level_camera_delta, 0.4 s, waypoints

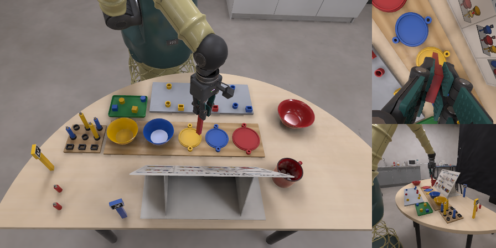R 74 606 492, 0 100 0, -73 0 -69, 11. Camera 827, 3 81 58, 100 -4 0

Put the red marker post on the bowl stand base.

R526500507500495500489
